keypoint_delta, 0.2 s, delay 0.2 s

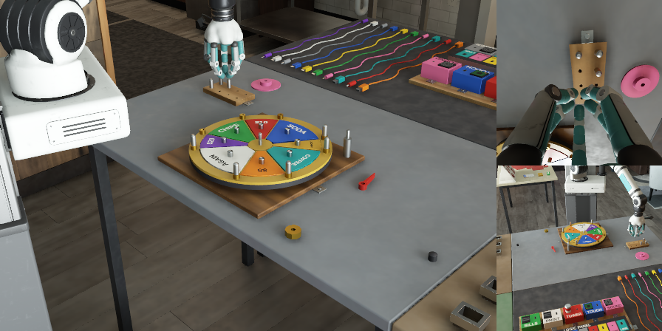R -79 643 1650, 0 100 -1, 97 0 -26, 18, tips 0 -17 147, 16 -5 147, 10 14 146, -10 14 146, -16 -5 146. Base. Camera 725, -1 50 87, 100 2 0

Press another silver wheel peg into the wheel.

R508532549505499501496499504t500501500i500500500m500500499r500500500l500500500 B500500500
